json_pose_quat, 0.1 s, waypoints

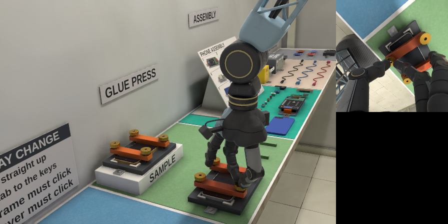R 491 147 913, 5 -2 -100, 94 -32 6, 5, tips 0 -16 173, 30 98 175, 0 13 176, -30 95 176. Base. Camera 33 704 1334, 74 -58 -34, -63 -77 -7
{"arm": {"position": [0.491, 0.147, 0.913], "rotation": [0.025, 0.813, 0.581, 0.015], "gripper": 0.005, "thumb": [0.000, -0.016, 0.173], "index": [0.030, 0.098, 0.175], "middle": [0.000, 0.013, 0.176], "ring": [-0.030, 0.095, 0.176]}, "base": [0.000, 0.000, 0.000]}

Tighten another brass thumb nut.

{"arm": {"position": [0.491, 0.146, 0.912], "rotation": [0.032, 0.961, 0.273, 0.006], "gripper": 0.000, "thumb": [0.000, 0.002, 0.165], "index": [0.030, 0.097, 0.175], "middle": [0.000, -0.018, 0.158], "ring": [-0.030, 0.096, 0.176]}, "base": [0.000, 0.000, 0.001]}
